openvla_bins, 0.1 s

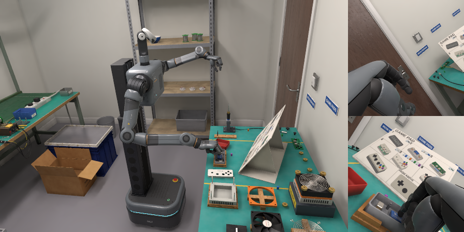R 265 227 1483, 58 76 31, 80 -43 -42, 0, tips 23 43 81, 23 47 124, 6 44 75, -13 40 67. L 353 -369 1973, 38 92 12, -74 23 63, 7, tips 16 -29 124, 25 -63 125, 6 -44 75, -13 -40 67. Base. Camera 910, -8 -90 -44

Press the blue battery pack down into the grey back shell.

128 128 131 128 128 128 0 128 128 128 128 128 128 128 128 128 128 128 128 128 128 128 128 128 128 20 128 128 128 128 128 128 128 128 128 128 128 128 128 128 128
